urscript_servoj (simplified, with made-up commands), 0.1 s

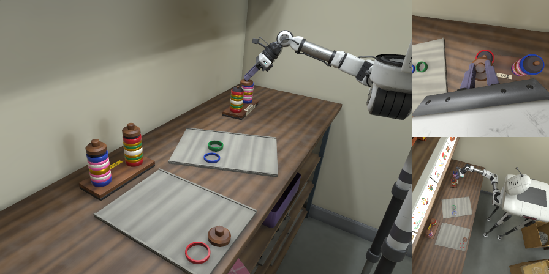R joints 81 84 -75 91 -83 67 -18, 806 -270 194, 57 28 -77, 43 -90 -1, 22. Torso joints 644. Base. Camera 241 943 588, 48 -74 -47, -83 -55 3
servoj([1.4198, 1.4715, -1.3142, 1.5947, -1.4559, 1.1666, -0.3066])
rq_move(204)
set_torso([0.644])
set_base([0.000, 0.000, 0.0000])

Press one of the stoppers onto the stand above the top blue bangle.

servoj([1.3825, 1.4804, -1.3111, 1.4519, -1.4579, 1.1628, -0.3483])
rq_move(227)
set_base([0.000, 0.000, -0.0001])
